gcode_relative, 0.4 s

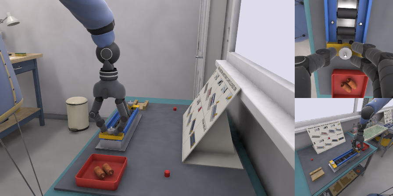R 599 -176 91, 0 0 -100, 97 -25 0, 28, tips 0 -26 177, 15 24 178, -15 24 178. Base. Camera 665 -941 442, 8 95 -30, 100 -8 1

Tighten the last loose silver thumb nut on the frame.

G91 G1 X0.2 Y-0.3 Z0.6 A-0.2 B-0.4 C-2.8 S19.2
M100 (thumb) 0.0 5.1 0.0
M100 (index) 0.0 -4.7 0.1
M100 (middle) 0.0 -3.6 0.1
